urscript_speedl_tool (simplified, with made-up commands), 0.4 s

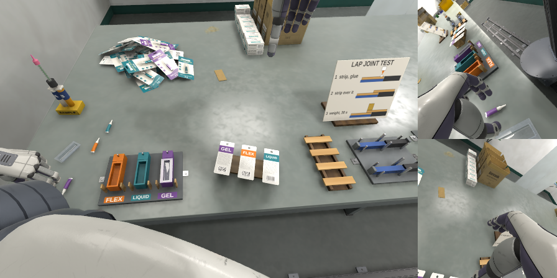R 151 217 441, 0 100 0, 40 0 92, 96, tips 15 -12 123, 21 106 124, 4 106 125, -13 107 122, -28 104 102. L -484 541 245, 3 100 0, -100 3 -4, 49, tips 15 -14 124, 24 -79 126, 6 -79 125, -10 -40 66, -21 -39 59. Base. Camera 619, 0 80 60, 100 0 0

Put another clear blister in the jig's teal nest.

right: speedl(in_tool([0.000, 0.000, 0.000, 0.00, 0.00, 0.00]), a=5)
right: rq_move(0)
right: set_thumb([0.000, 0.000, 0.000])
right: set_index([0.000, 0.000, 0.000])
right: set_middle([0.000, 0.000, 0.000])
right: set_ring([0.000, 0.000, 0.000])
right: set_little([0.000, 0.000, 0.000])
left: speedl(in_tool([0.020, 0.135, 0.005, 0.00, 0.00, 0.02]), a=5)
left: rq_move(123)
left: set_thumb([0.000, 0.000, 0.000])
left: set_index([0.000, 0.000, 0.000])
left: set_middle([0.000, 0.000, 0.000])
left: set_ring([0.000, 0.000, 0.000])
left: set_little([0.000, 0.000, 0.000])
set_base([0.000, 0.000, 0.000])
